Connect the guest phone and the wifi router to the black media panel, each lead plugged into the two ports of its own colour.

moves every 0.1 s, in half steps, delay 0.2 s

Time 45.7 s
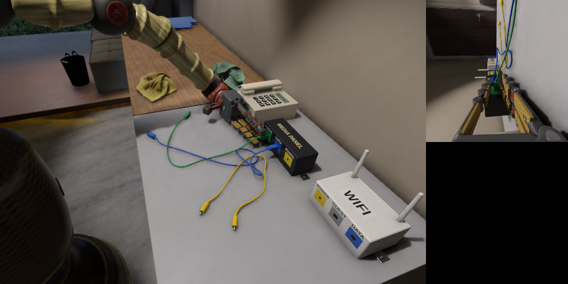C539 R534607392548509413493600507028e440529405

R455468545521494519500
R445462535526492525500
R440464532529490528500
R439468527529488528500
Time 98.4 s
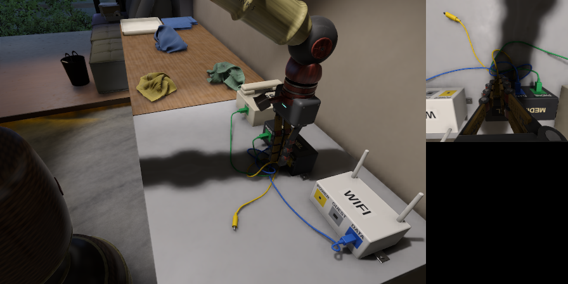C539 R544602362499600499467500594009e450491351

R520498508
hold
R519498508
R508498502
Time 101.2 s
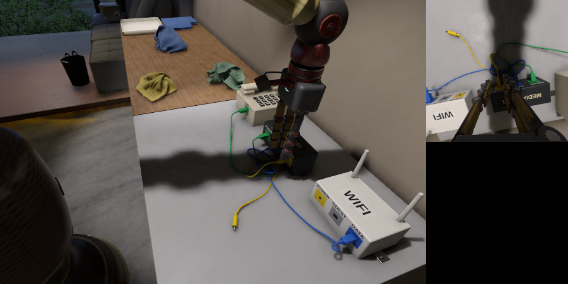C539 R542593360496600502487498599030e447485350

R477480478499538510500
R476482476499538510500
R476482476497538510500
R475484478496538511500
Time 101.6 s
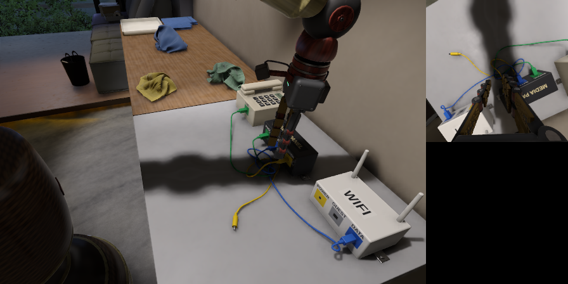C539 R539589356490599503515499599030e447484347

R476486476496538511500
R476486476495538511500
R476486476495538511500
R476486476495538511500
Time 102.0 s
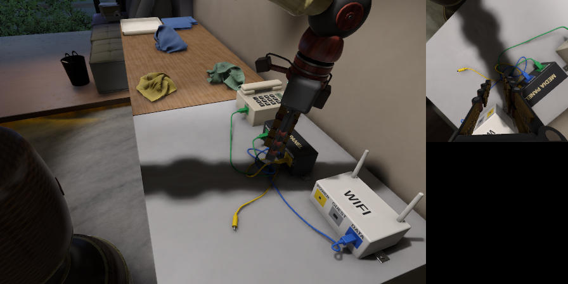C539 R534586351483599504541503591030e447482344

R475490473495538511500
R477494474493536510500
R477496474492536512500
R479498473492536512500
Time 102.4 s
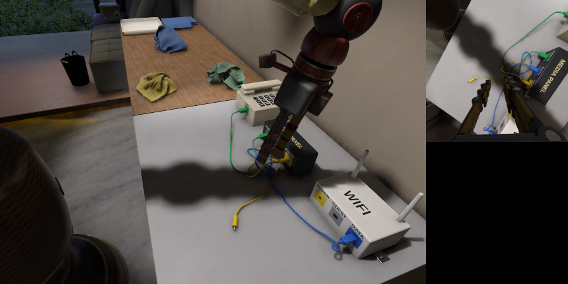C539 R530584346478597506564510576030e446481341

R480502471492538512500
R482506471491538510500
R484510472490536512500
R487512473490536512500
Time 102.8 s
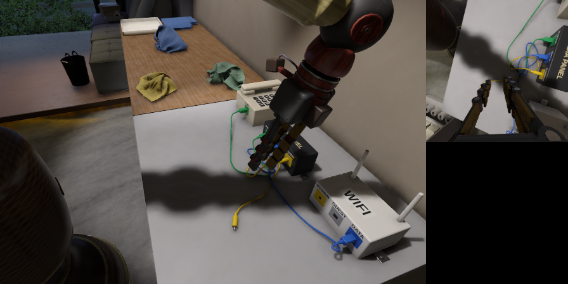C539 R526585340471595507580520556030e447482338

R489518474488536511500
R491520474488536511500
R493522477488534513500
R493522477488534513500
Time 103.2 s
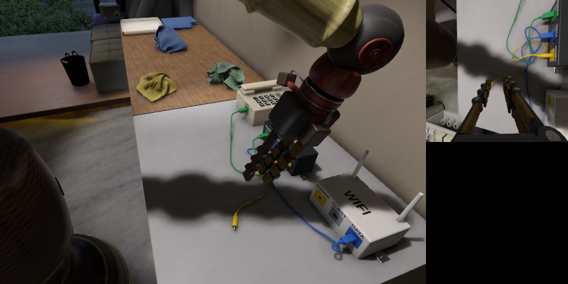C539 R524589334466594508590530531030e449486335

R492524479488534513500
R492522479486536510500
R493524481486534510500
R493522481486532510500
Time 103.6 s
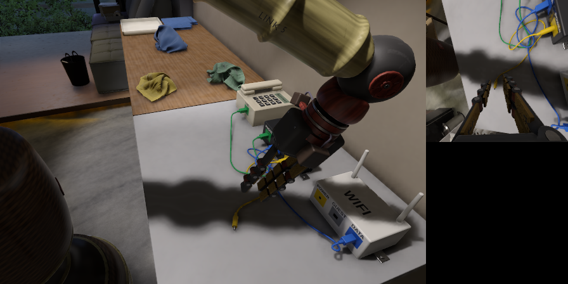C539 R523594330459591510591540505030e453492332

R491522487489526509500
R490520491491518508500
R489514496494510505500
R490508499
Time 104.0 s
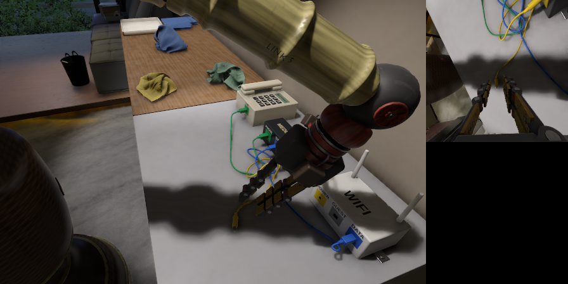C539 R522600326455589511587546482030e456498329

R493502502
R496500501
hold
R498498499500502500500
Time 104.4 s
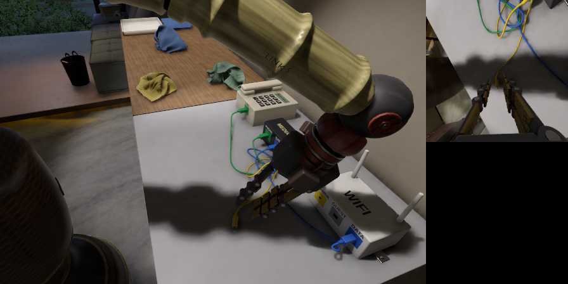C539 R521602326454588511586547479030e457499329

hold
hold
hold
R491498501497498489500
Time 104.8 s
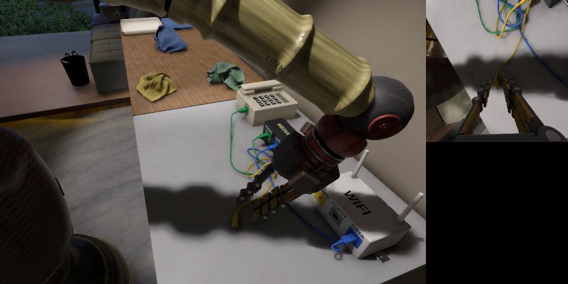C539 R521602326454588511585547478030e457499329

R485502502496496478500
R480500504495496469500
R479504502494496467500
R479506502492494464500
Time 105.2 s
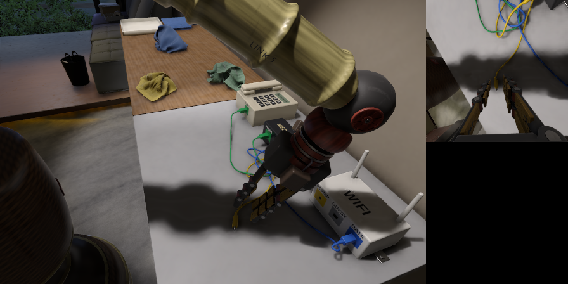C539 R519603326463592509590539479030e453493330

R479508502492494464500
R480508502492496464500
R483510501492496466500
R487512502494496477500
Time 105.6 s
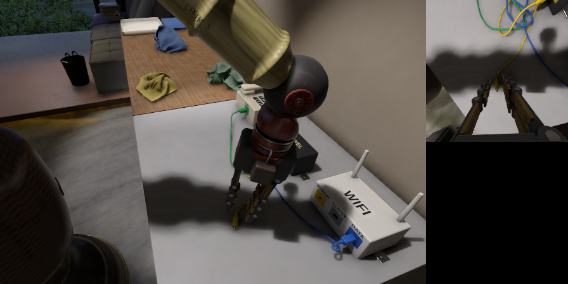C539 R515605327486599503597514481030e440478332

R491516501497498489500
R497514501
R498508499
hold
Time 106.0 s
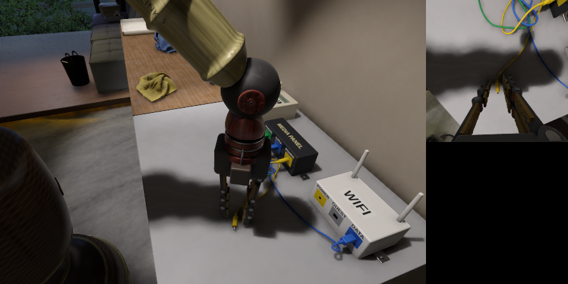C539 R513609327500600500599499483030e433473334

hold
hold
hold
hold
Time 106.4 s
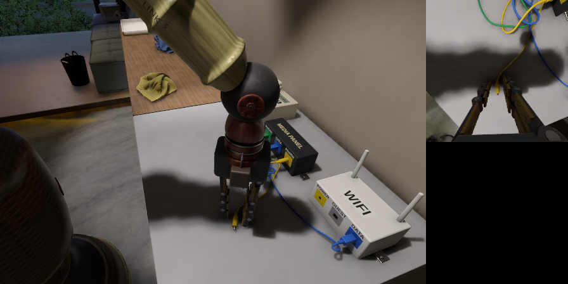C539 R513610327500600500599500483030e433473334

R496498499
R494498498500498500470
hold
hold
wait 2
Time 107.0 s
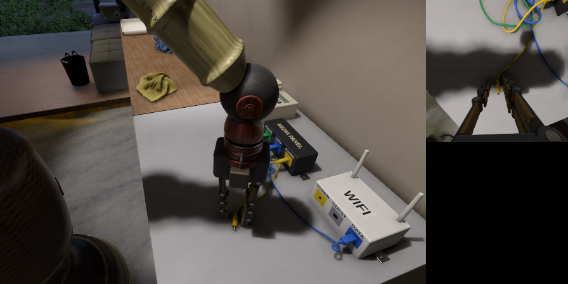C539 R513610327500600500599500484030e433473334

R498496499
hold
hold
hold
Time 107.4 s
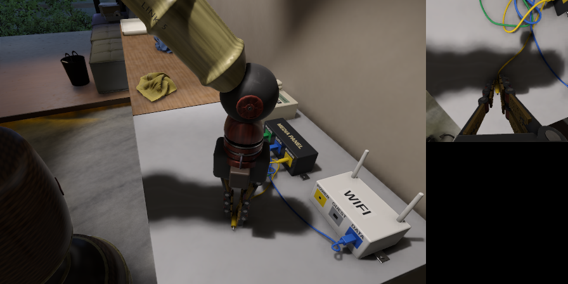C539 R513610327500600500599500484011e433473334

hold
hold
hold
R498480499500496500500
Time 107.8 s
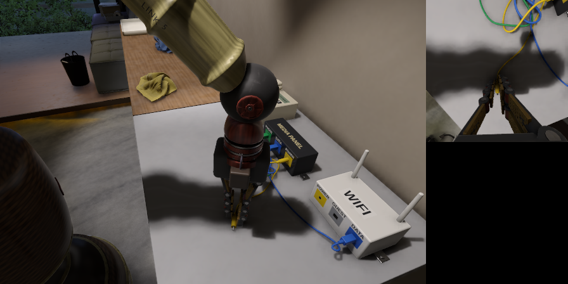C539 R513610327500600500599500484010e433473334

R498466499500490500500
R498460499500480500500
R496468501500472500500
R500468500500464500500
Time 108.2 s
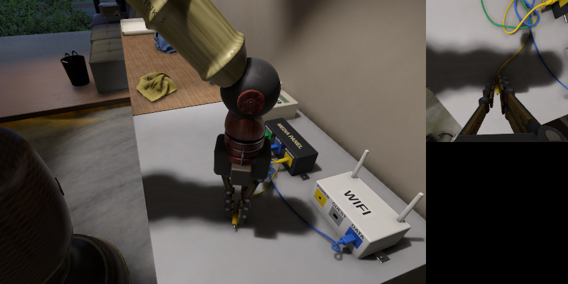C539 R513607327500600500599500487010e432471334

R504466501500462500500
R506466500500462500500
R508468500500462500500
R510470501500460500500
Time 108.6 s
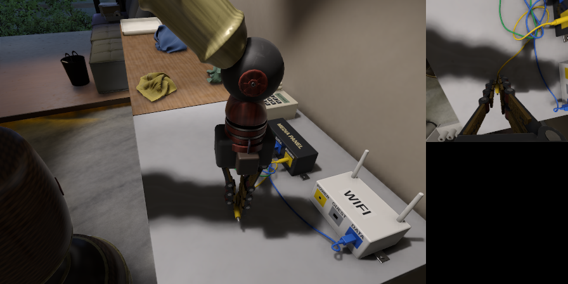C539 R513601327500600500599500510010e429469334

R512472502500460500500
R518476502500460500500
R521478500500462500500
R523482499500462500500
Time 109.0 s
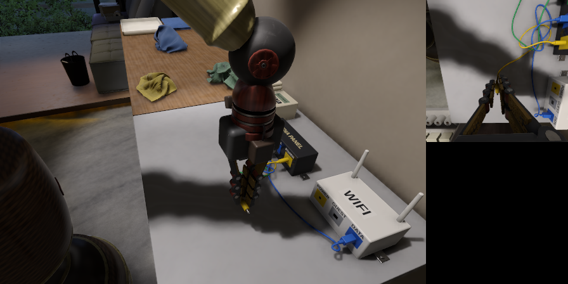C539 R516595327500600500593500538010e429467334

R525484499500462500500
R527486502501462498500
R527490502501462498500
R527496502500460500500
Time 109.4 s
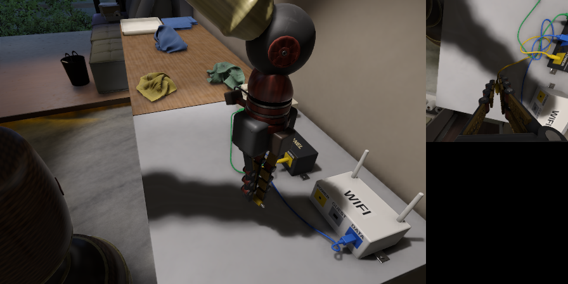C539 R521592327500600500579500562010e431469334

R527500500500460500500
R529502501501462498500
R525504499501462498500
R523508501500462500500
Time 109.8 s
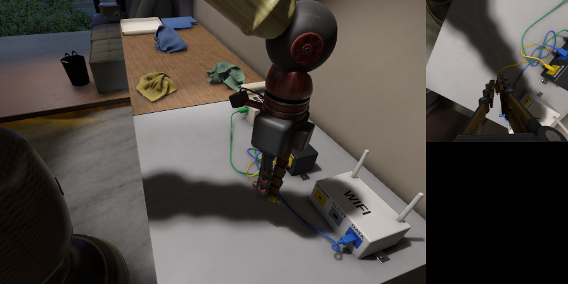C539 R527592327500600500558500581010e435472334

R525510501498460499500
R523514501499460497500
R523514501501462498500
R521514500501462498500
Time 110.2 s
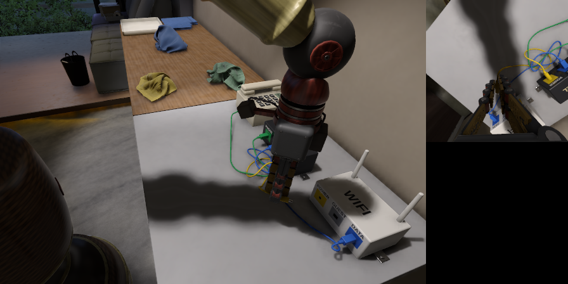C539 R533594327500600500534501594010e440476334

R521514500500462500500
R520514502500462500500
R522512503501462498500
R522510505501462498500
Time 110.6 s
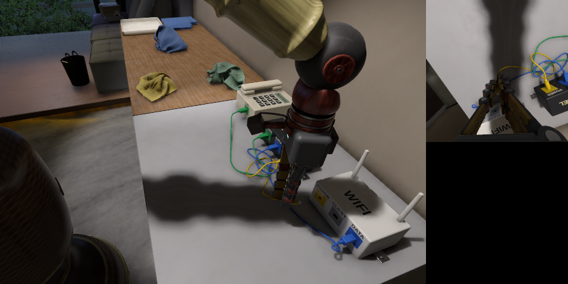C539 R538598327500600500506500600010e444481334

R522510505499464497500
R522508505498470499500
R519504506500478500500
R513500506500488500500
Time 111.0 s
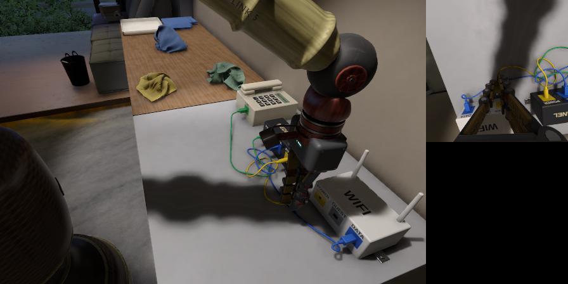C539 R543601328500600500480500598010e448486334

R509498505501494498500
hold
hold
R498496499
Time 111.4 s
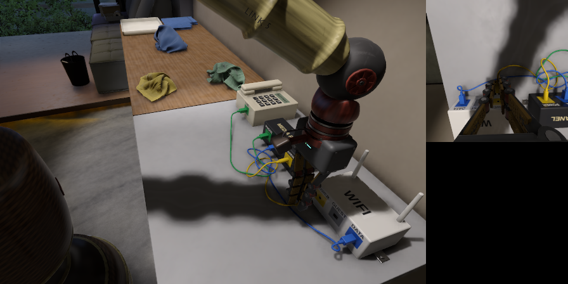C539 R547602329500600499469501595010e451489335

hold
hold
R497496501
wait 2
R507496504
R517496507500498500500
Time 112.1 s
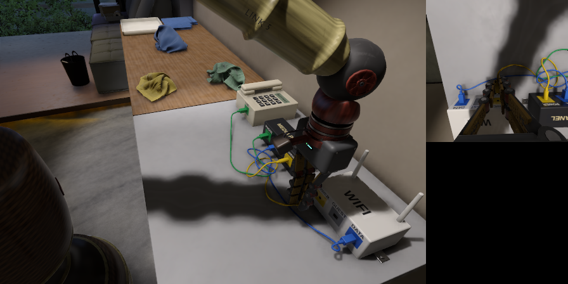C539 R547602329501600500469501595010e451490335

R517496507
R511496505
R507494504
R507494504
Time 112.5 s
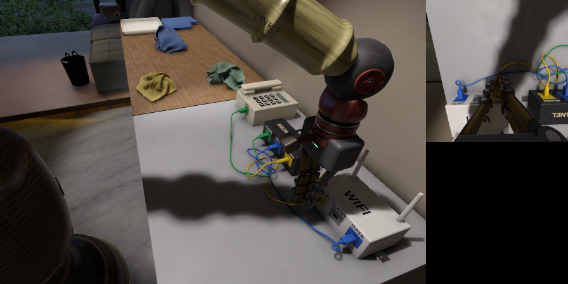C539 R550602330500600500468501595010e453492335

R511496505
R513496504
R517496505
R520494508
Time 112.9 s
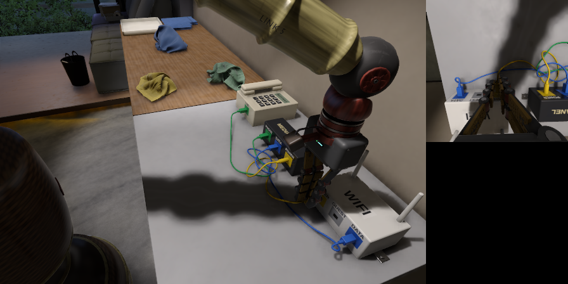C539 R552602331500600499468500595010e454494336

R520494508
hold
hold
hold
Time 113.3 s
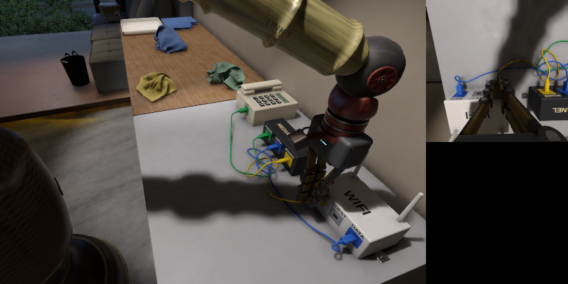C539 R553602331498600499468500595010e456498336

R504494501502500494512
R496496499
R492498498
R486502498
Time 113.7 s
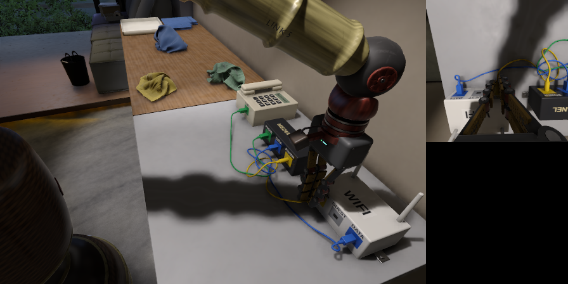C539 R553602331499600499468500595010e456497336

hold
hold
hold
R498498499500500500478
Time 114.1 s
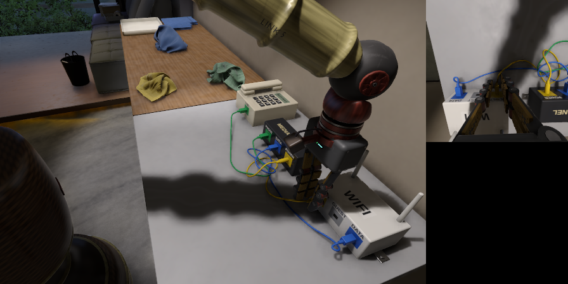C539 R552603331501600500468500595022e454495336

hold
hold
hold
hold
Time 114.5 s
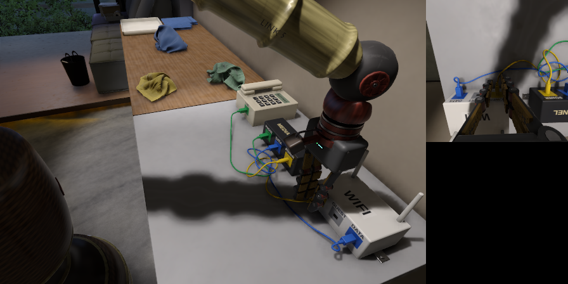C539 R552603331500600500468500595021e454495336

hold
hold
hold
hold
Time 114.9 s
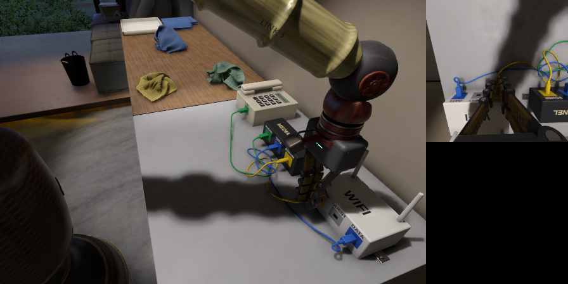C539 R552603331500600500468500595010e454495336

hold
hold
R503494503
R507496504
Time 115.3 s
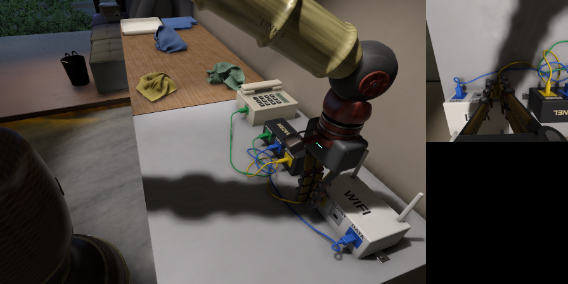C539 R552603331500600500468500595009e454495336

R511498505502500494500
R515500505503500490500
R519494506500500500500
R521488507495500511500
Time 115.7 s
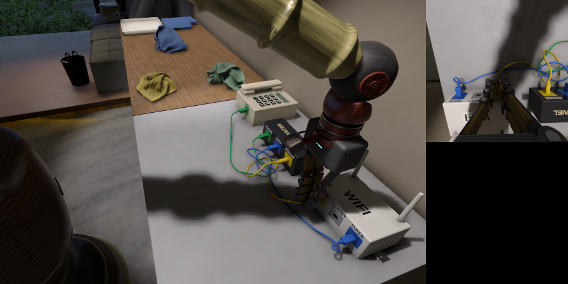C539 R552604331501600500468500595009e455496336

R520492508496500505500
R519494508502502488500
hold
hold
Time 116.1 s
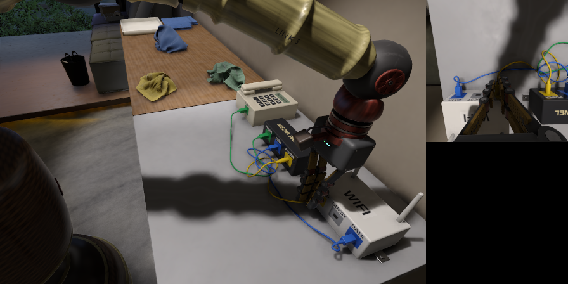C539 R553603331494600498467500595009e459501336

R517494505502500492500
hold
hold
R507494504500500492513
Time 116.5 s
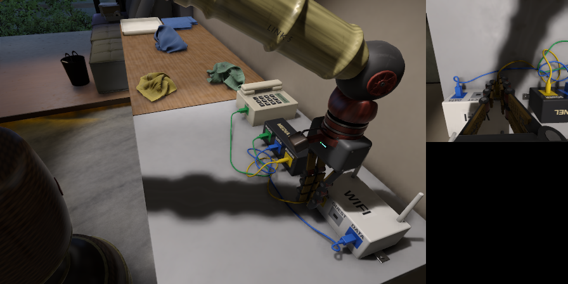C539 R553604331497600499468500595009e457499336

R497494501
R496492501502500494500
R496492501501500496495
R496492501501500496495
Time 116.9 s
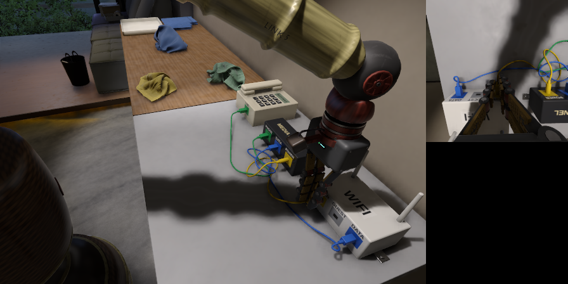C539 R553604331499600499468501595009e456497336

R494492498501500498487
hold
hold
R497498501
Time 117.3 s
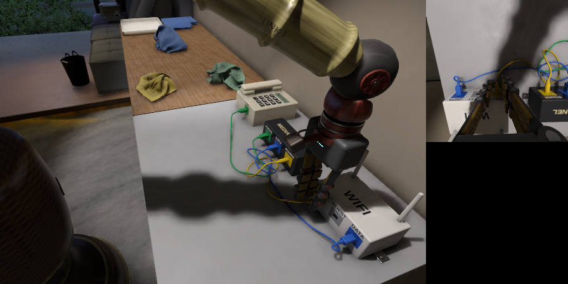C539 R553603331500600499468501595022e455495336

hold
hold
hold
hold
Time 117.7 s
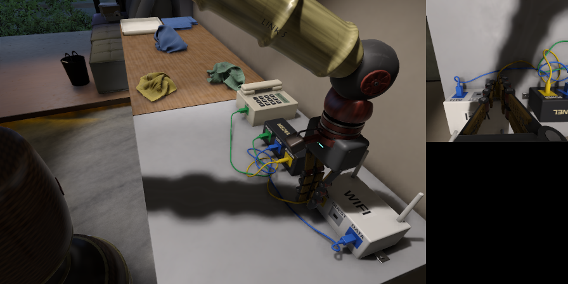C539 R553603331500600499468501595010e455495336

hold
R503496503
R507498504
R511500505502500492500
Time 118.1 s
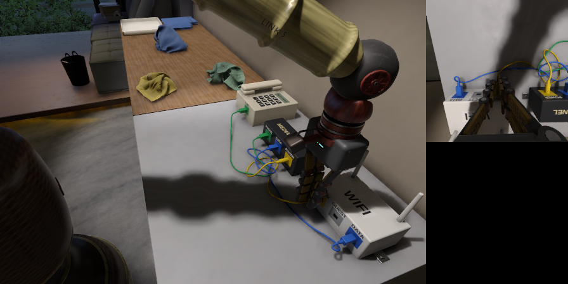C539 R553603331500600499468501595009e455495336

R513502506504500489500
R517496505500500500500
R519490506496500513500
R519492508498500506500
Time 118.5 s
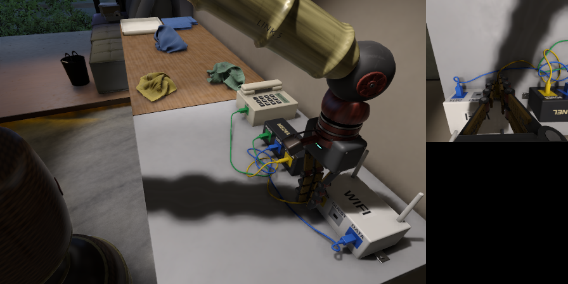C539 R552603331502600500468500595009e454495336

R517498507502502488500
R513496506503502482500
hold
hold
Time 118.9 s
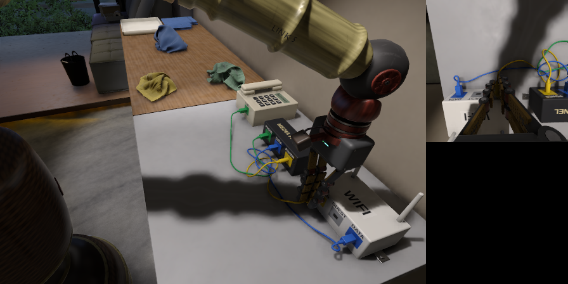C539 R553603331497600499468500595009e458500336

R517494507
R520494508
R520494508502500494500
R519494508
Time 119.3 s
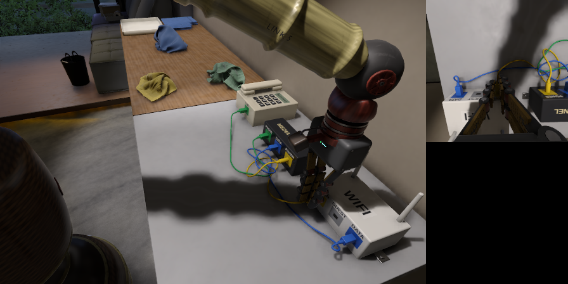C539 R553603331498600499468500595009e457499336

R508494502
R496494499
R494494498
hold
